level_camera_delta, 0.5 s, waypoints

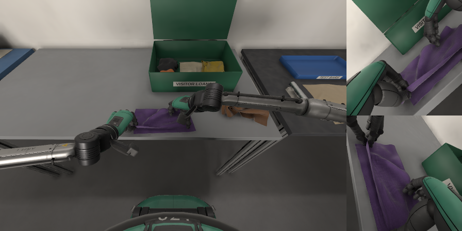R 24 459 322, -1 100 0, -69 -1 72, 83, tips 15 -6 123, 21 90 126, 5 95 125, -13 90 122, -28 92 108. L -158 454 282, 6 94 33, -21 33 -92, 0, tips 16 -41 125, 21 -52 126, 4 -49 126, -13 -47 122, -28 -49 110. Base. Head 0 46. Camera 474, 0 81 59, 100 0 0

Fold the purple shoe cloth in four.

R502502499500498500492t500512502i500500500m499499501r500500500l500500500 L500500500t501483494i499511496m500505497l500500500 B500500500 E500499
